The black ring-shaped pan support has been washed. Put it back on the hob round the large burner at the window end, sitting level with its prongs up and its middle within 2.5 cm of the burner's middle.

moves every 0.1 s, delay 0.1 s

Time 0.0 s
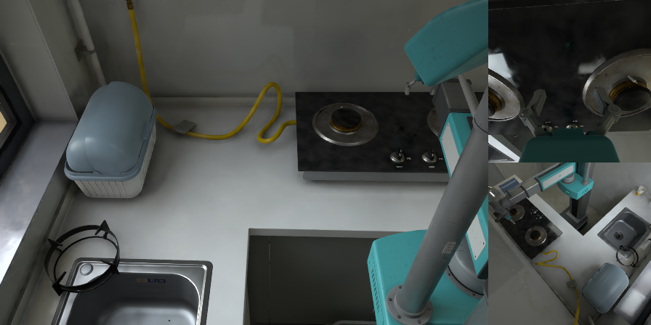C546 R641739549500600499600500494070e637690525

hold
R494500498500499500500
R486500494501497500500
R472500489502495501500
R459499483503493501497
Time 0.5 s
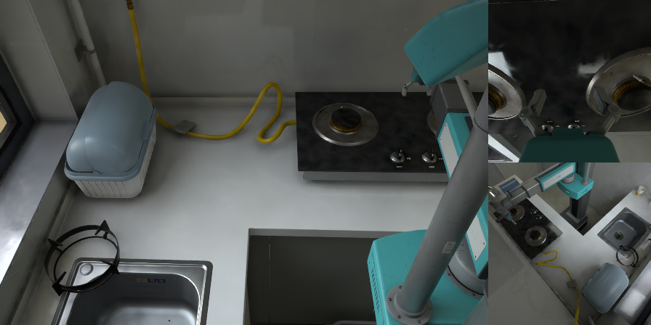C546 R637739547500600500600500497070e635690523

R450499479504491501500
R446499477505489501500
R446499476504489501500
R446499475504489502497
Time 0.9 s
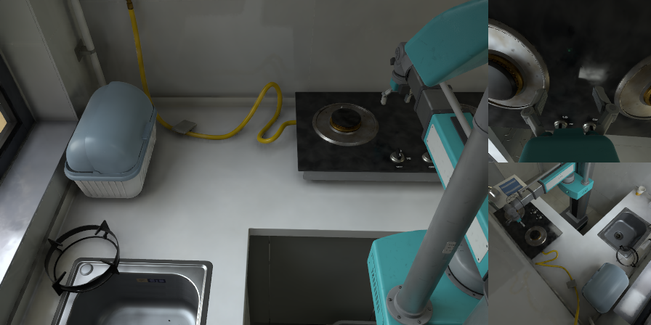C546 R615739538498600506599501512067e619690512

R446499475504488502500
R446499474504488502500
R447499474503488502500
R447499474503488503497
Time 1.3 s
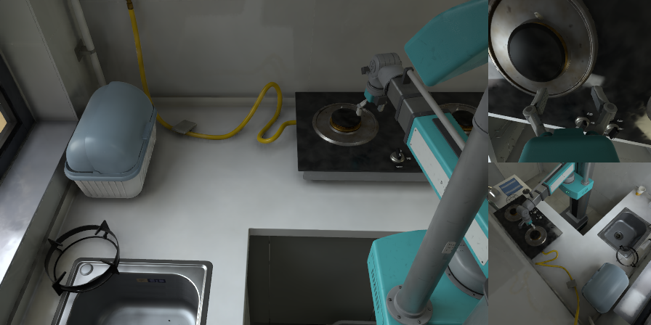C546 R592738526494599511596502529064e600690498

R447499473504488503500
R447498473504488503500
R448498473503487503500
R448498473503487503497
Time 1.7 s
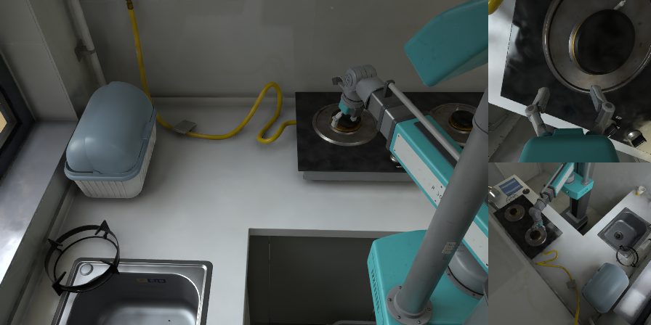C546 R569738514489598515589503546061e584690484

R447499472503487503500
R447499472503487503500
R447498473502487503500
R447498473502487503497
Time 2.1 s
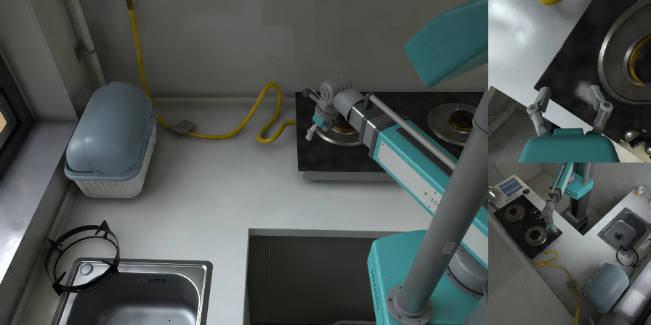C546 R547737501482597516578504562058e569690472

R447498473502487503500
R447498473502487503500
R447498473502487503500
R446498473502487503500
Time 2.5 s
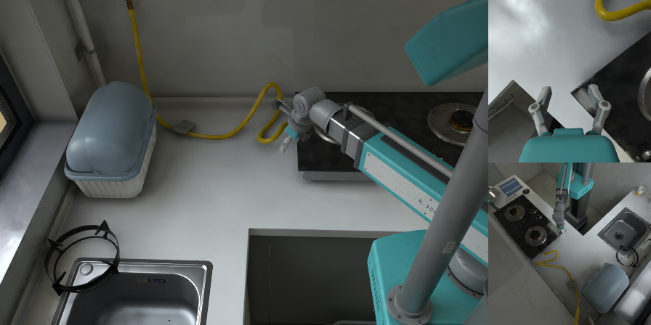C546 R524736489475596515564504577055e553690463

R446498473502487503500
R446498474502488503496
R446498474501488503500
R446498474501488503495
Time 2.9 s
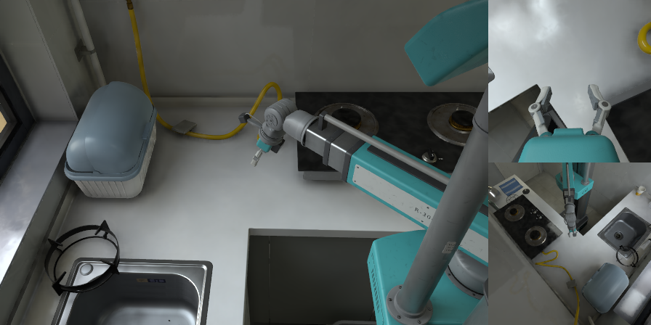C546 R501736476469594513549504587054e536690454

R445498475501489503500
R445498476501489503500
R445498477501490503500
R445499478501490502497
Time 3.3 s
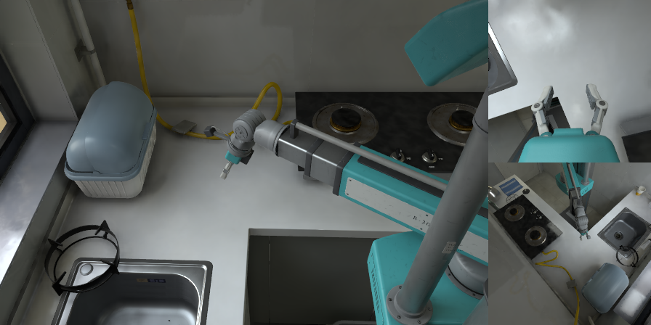C546 R478735465464593509533503594050e518690446

R444499478501490502500
R443498479501491503500
R444498480500492503500
R444498481500492502497
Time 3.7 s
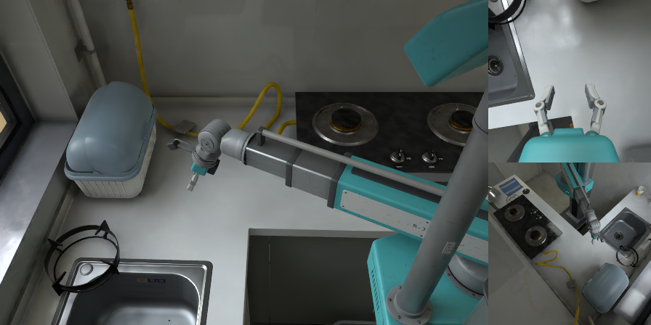C546 R454735455460591506520503598047e498690440

R443498482501492502500
R443498483501493502500
R443498485500493501500
R443499487500494501500
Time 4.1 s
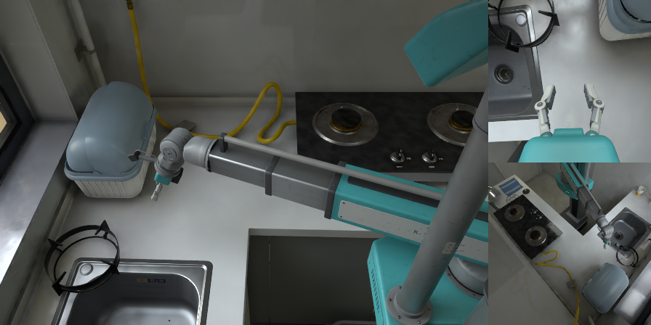C546 R430734446457590502509502600044e476690435

R442499489501494501500
R442499491501495501500
R442499494500495501500
R442499497500496501500
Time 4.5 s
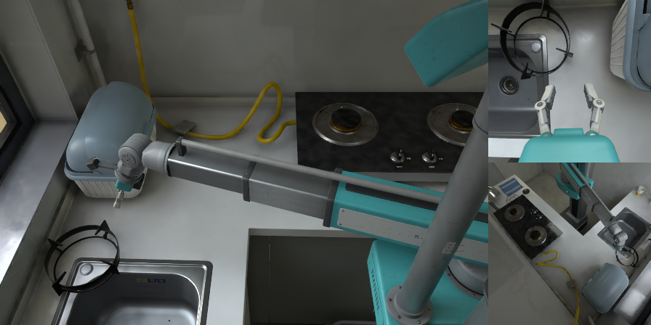C546 R404734441456590499501501600044e451690433

R442499500501496501500
R444499502501497501500
R454499503500498501500
R468499503
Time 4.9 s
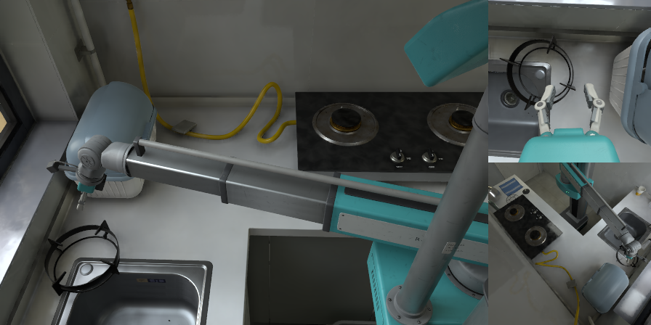C546 R380734441456590498495500600044e427690433

R483499503500499500500
hold
hold
R501499500
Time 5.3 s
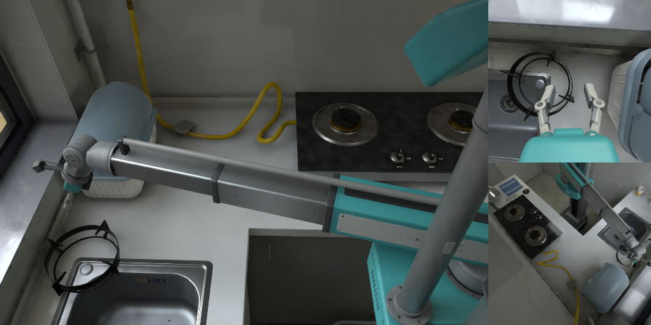C546 R373734442456590497494500600044e418690435

R500502500
R500509500e500509499
R500517500e500517499
R500524500e499521500
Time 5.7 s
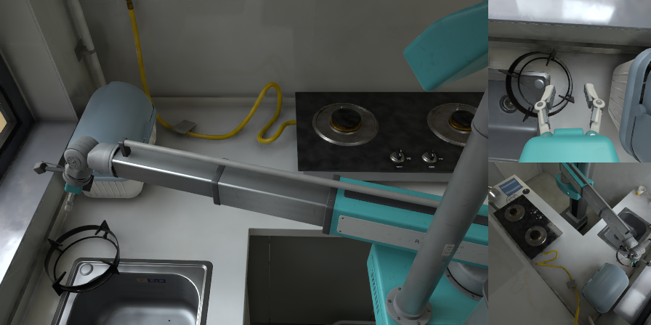C546 R373736442456590497494500600044e418691435

R500528500e497522500
R500528500e498522500
R500527500e499522500
R500524500e501522500
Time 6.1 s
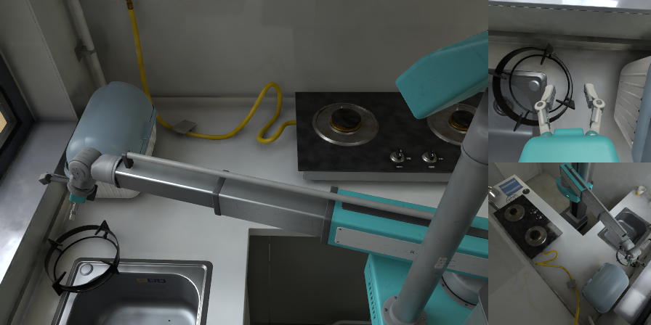C546 R373747442457590497494500600044e417701435

R500517500e503519500
hold
hold
hold
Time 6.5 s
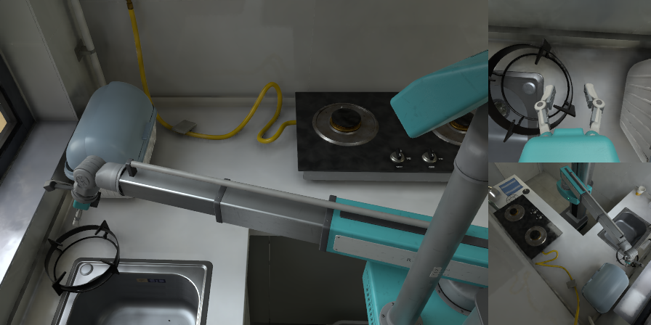C546 R373752442456590497494500600044e418709435

hold
hold
R507500502501500500500
R513500504
R510499504
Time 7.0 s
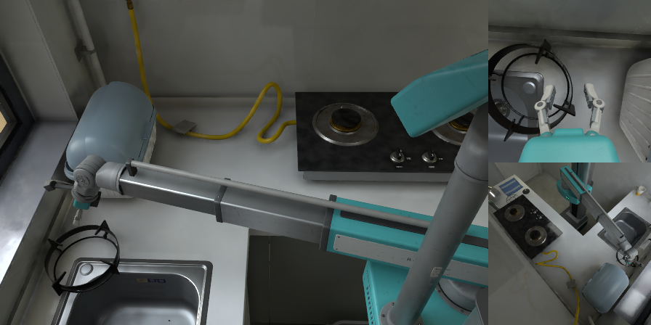C546 R374752442456590497494500600044e419708435

R503500501
hold
hold
hold
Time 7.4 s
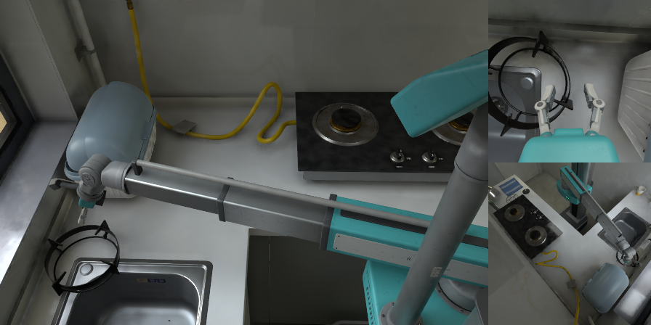C546 R376752443456590498494500600044e421708435

R500505500e500505500
R500513500e500513500
R500521500e499520500
R500526500e498522500
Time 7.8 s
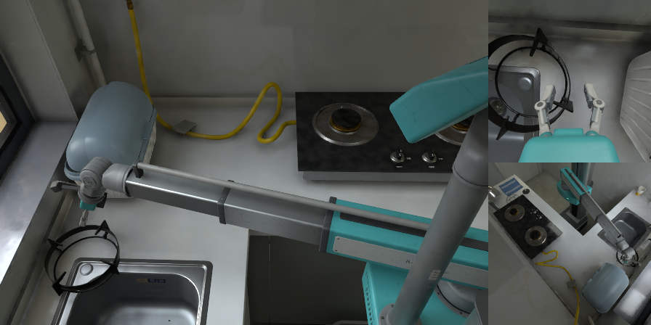C546 R376756443456590498494500600044e421711435

R500528500e497522500
R500527500e498522500
R500523500e501522500
R500516500e503517500
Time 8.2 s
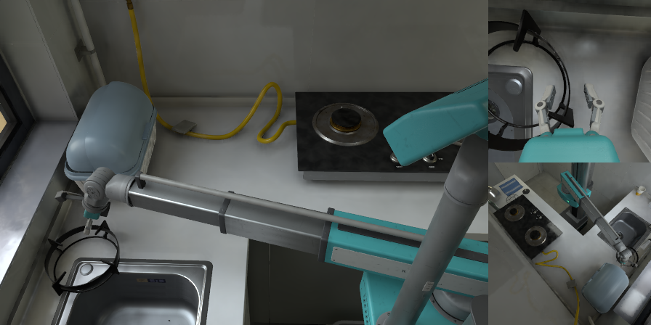C546 R376766443457590498494500600044e421721435

hold
hold
hold
hold
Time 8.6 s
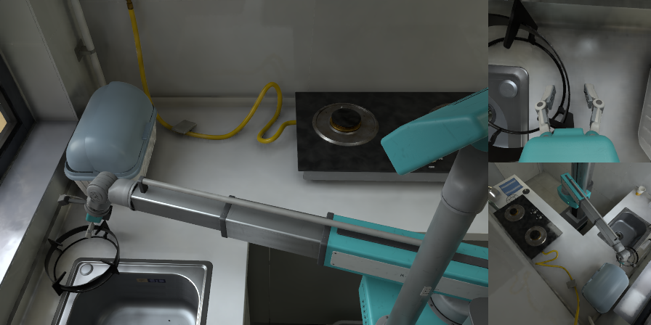C546 R376769443456590498494500600044e421725435

hold
R500499500500500500460
R500500500500500500460
R500500500500500500460
R500500500500500500462
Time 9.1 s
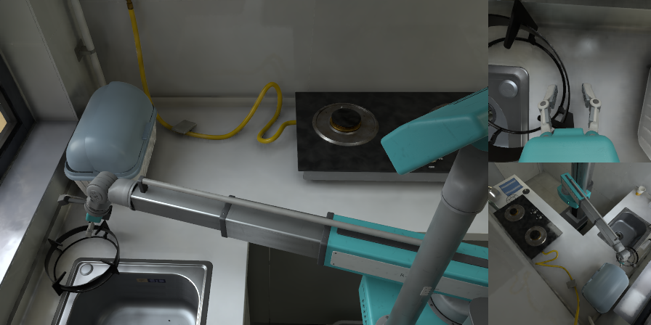C546 R376769443456590498494500600034e421725435

hold
hold
hold
hold
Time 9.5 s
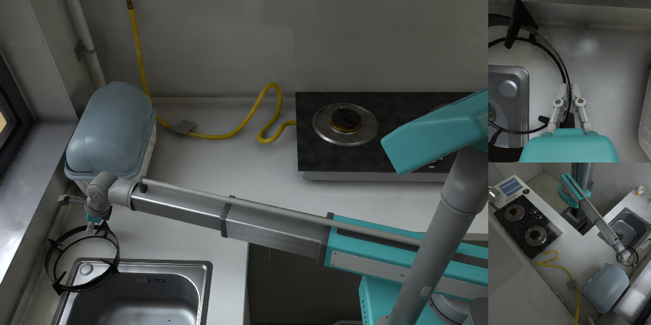C546 R376769443456590498494500600004e421725435

hold
hold
hold
hold
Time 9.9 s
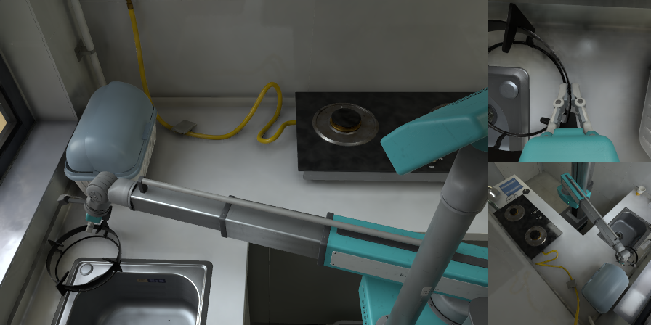C546 R376769443456590497495500600003e421725435

R501498500
R501494500501500500500e501494499
R501488500e500488499
R500482500e500483500
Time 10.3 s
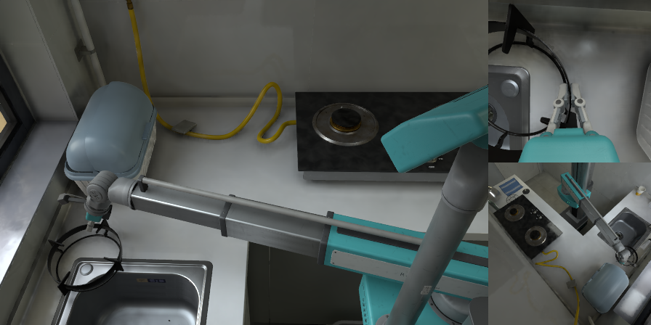C546 R377768443455589498494499600003e421724435

R500475500e501479500
R500470499e503478502
R501470500e503478503
R501471500497500498500e502478503
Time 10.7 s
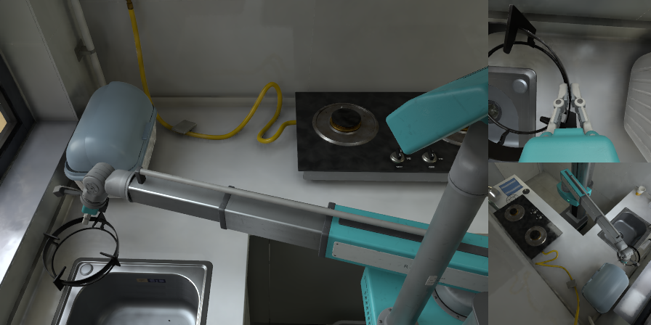C546 R376758443454589499495498600003e422716435

R501470500e502478502
R500471500498500498500e501478501
R500471499e501478500
R501471499e501478500
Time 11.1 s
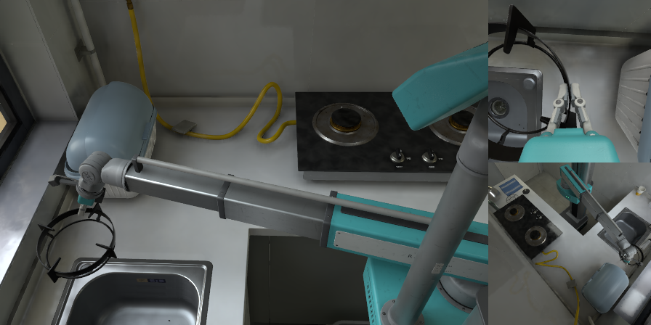C546 R376748443454589498495499600003e422706435

R501472500e501478500
R501472500e500478501
R500472500e500478501
R501473500e500478501
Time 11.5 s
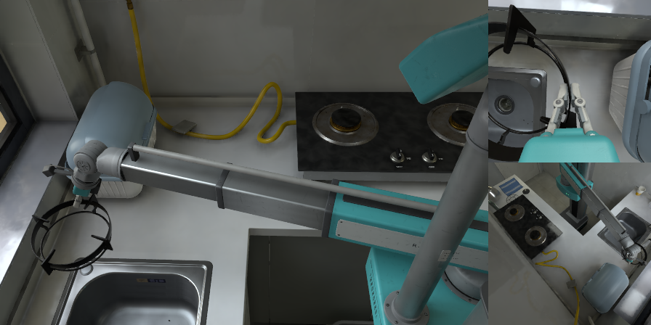C546 R376738443454589498495499600003e422696435

R501477500e498478501
R501484500e497485500
Re498494500
hold
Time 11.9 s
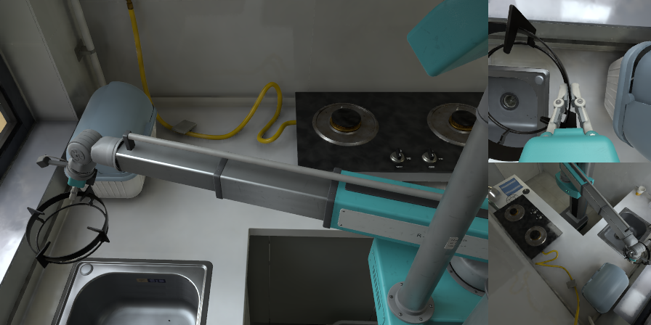C546 R377730443456590498495499600003e421687435

hold
hold
hold
R509499501
R520499503498501500500
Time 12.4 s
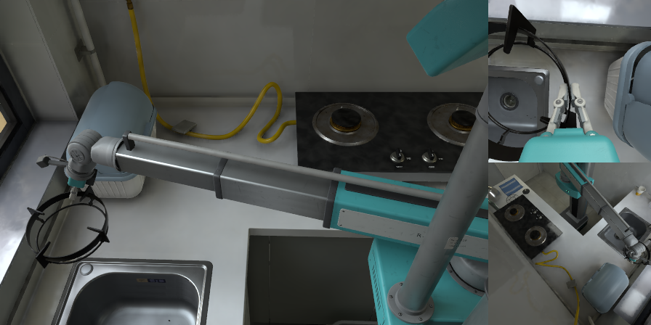C546 R376730443456590498495499600003e421687435

R536499505498503500500
R547499507498504500500
R553499508498504500500
R555499510498504500500
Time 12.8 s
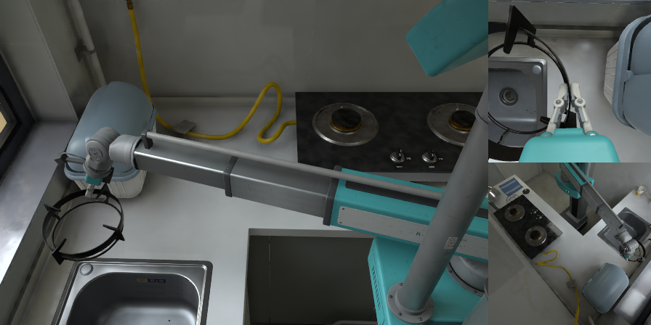C546 R390730445455589499498500600003e435687436

R555500510499505500500
R556500510499505500500
R555499510498505500500
R555500512498506500500
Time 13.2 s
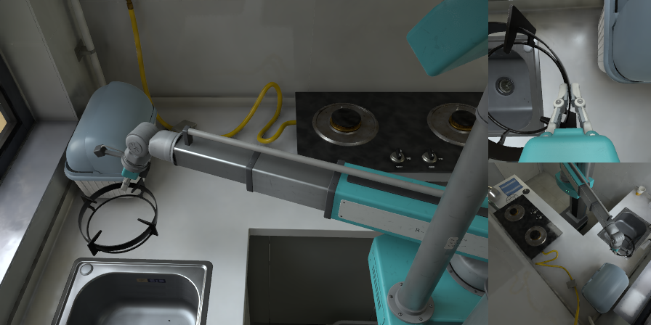C546 R414730450455589502505500600003e458687439

R554500513498506499500
R554500513499506499500
R554499513499506500500
R555499514498507500500
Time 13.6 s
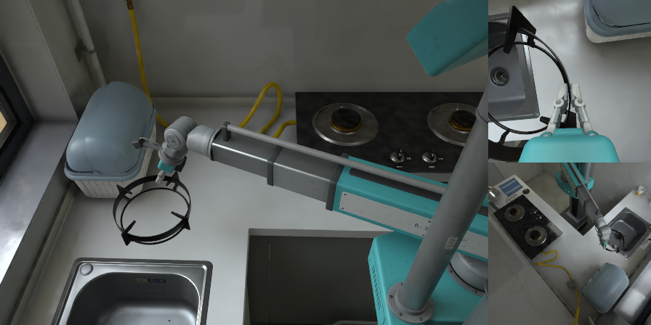C546 R437730456456590506513500599003e480687441

R554499514498507500500
R553500515499507500500
R553500516499508500500
R554500517498509500500
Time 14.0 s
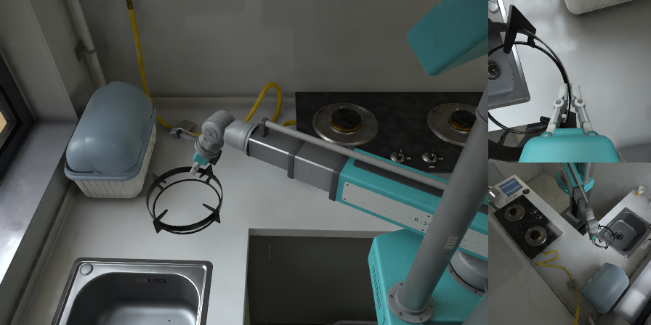C546 R461730463457590510524501597003e502686444

R553500518498509500500
R552500519499509500500
R552500519499509501500
R552499520499509501500
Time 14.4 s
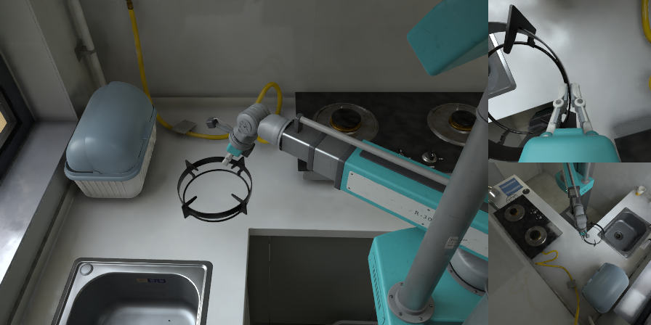C546 R483730471458590515536501593003e523686448

R552499521499510500500
R551500522498511500500
R551500523498511500500
R550500524499511500500
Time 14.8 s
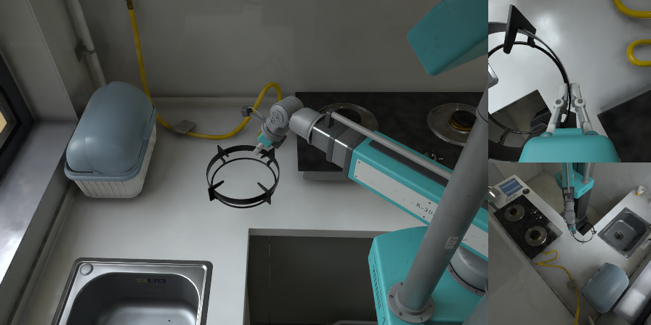C546 R506730481461590521550502587003e542686452

R550500525499511501500
R550500526499512501500
R550500527499512500500
R549500527499512500500
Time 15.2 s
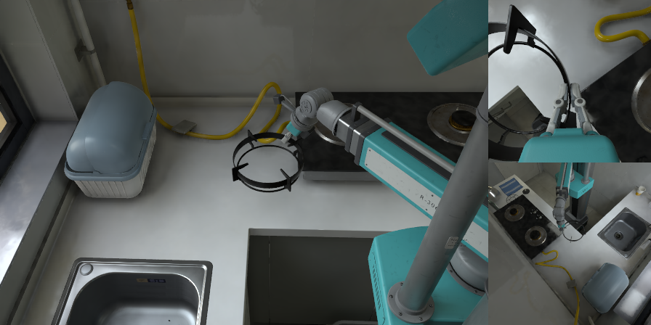C546 R528730492465590527564502577003e559686458

R548499528499512501500
R548499529500512501500
R548500530500512500500
R547500530499512500500
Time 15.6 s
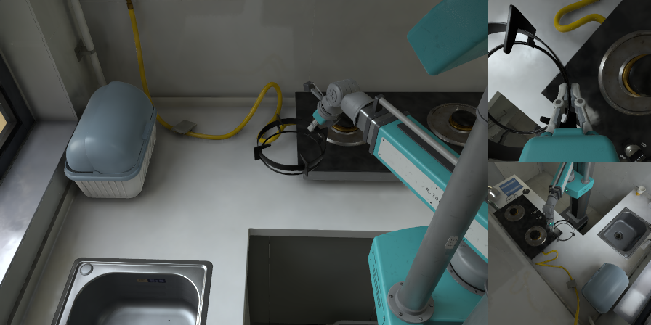C546 R549730504470590533576502565003e574686466

R547500531499512501500
R547499532499512501500
R546499533499511501500
R545500533500511501500
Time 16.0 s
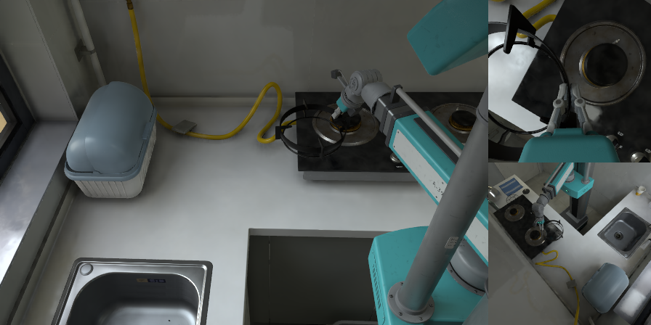C546 R569730518476590537587502550003e587686476

R546500534500511501500
R545500534500510501500
R543499533499510501500
R540499531499509501500
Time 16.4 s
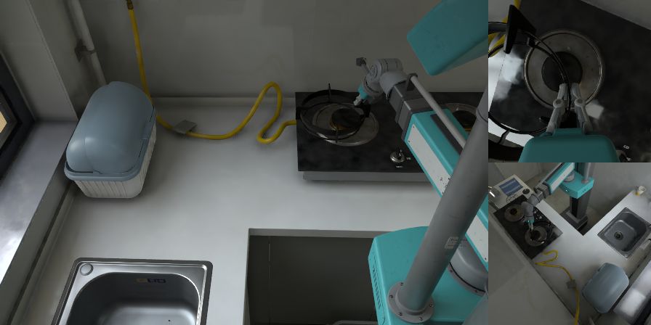C546 R588730532482590541593502536003e600686488

R531499525500507501500
R520500517500504501500
R509500508500502501500
hold
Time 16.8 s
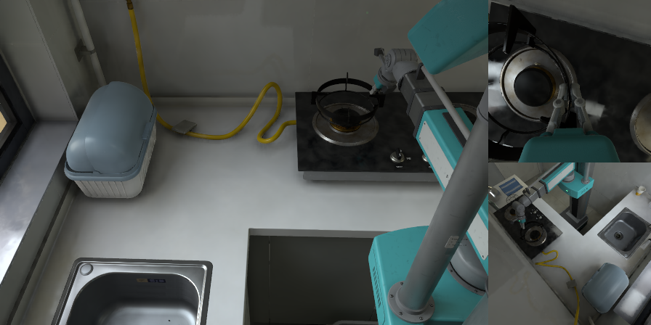C546 R602730543487590542597502526003e609686498

R500499500
R500499500500500502500
R500499500
R500499499500500502500
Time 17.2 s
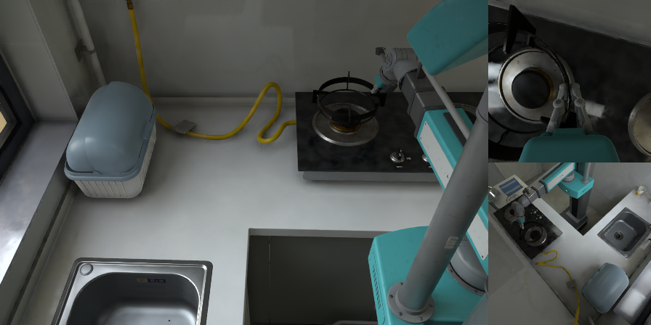C546 R603730544487590542597502525003e610686498

R500499496501500503500
R500498494501500504500
R500498495
R500499498500500502500
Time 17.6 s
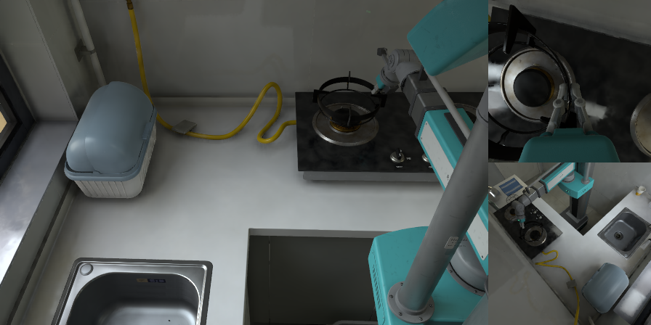C546 R603730542485589544597504525003e611686497

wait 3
R500499499500500502500
R500502499e501504498
R500508499e500510498
R500517499e500516500
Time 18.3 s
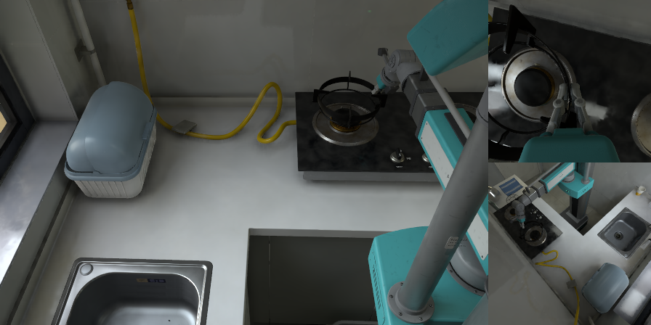C546 R603730542484588544597505525003e611687496

R500523499e500521501
R500527500e500523502
R500527500e500522502
R500525500e500522500
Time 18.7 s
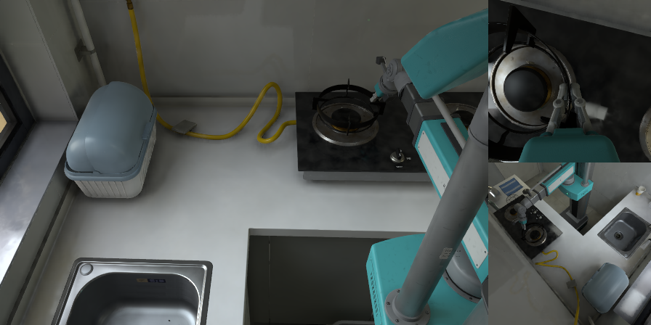C546 R603739542484589543597505525003e611695496

R500521499e501522497
R500513499e501516497
Re501506499
hold
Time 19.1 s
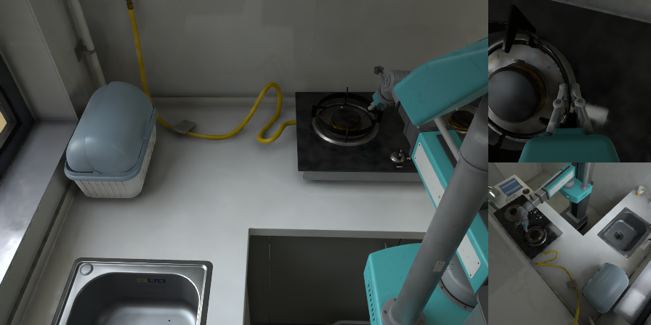C546 R603747542484588545597505525003e611704496

hold
R500500500499499501538
R500502500499499499500
R500502500499500499500
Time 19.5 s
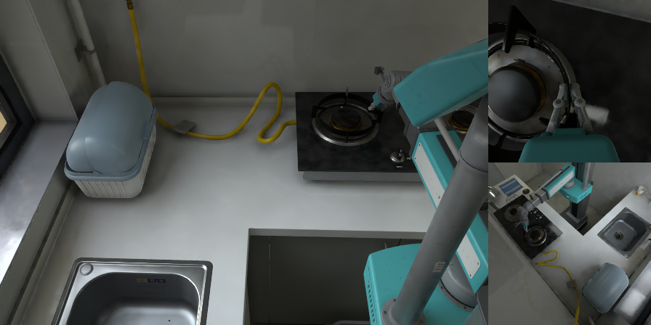C546 R602747542483588545597505525003e612704496

R500500500
hold
hold
hold
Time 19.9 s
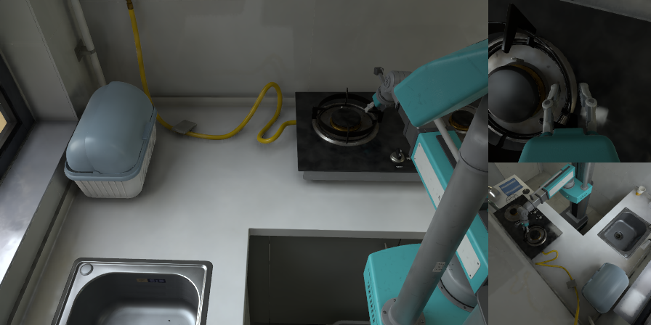C546 R603747542484588544597505525033e611704496

hold
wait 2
R500499500
R500495500e500495500
R500487500e500488500
